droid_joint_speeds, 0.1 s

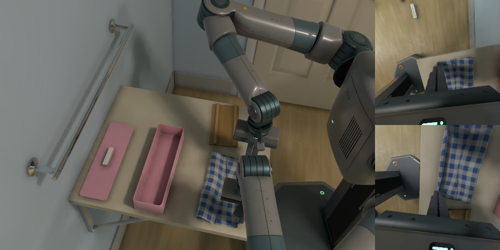R joints 103 16 -103 133 -87 75 42, 375 -17 40, 0 0 -100, 96 -29 0, 2. L joints 93 44 -93 135 91 -88 -16, 430 180 40, 0 0 -100, 96 -29 0, 2. Torso joints 582. Base. Camera 616 648 1057, -3 -62 -78, -100 3 2

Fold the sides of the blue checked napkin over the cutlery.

[0.13, 0.20, -0.02, -0.31, 0.21, 0.04, -0.55, 0.98, 0.09, -0.17, 0.06, -0.48, 0.14, -0.07, -0.31, 0.97, 0.012, 0.000, 0.000, 0.00]
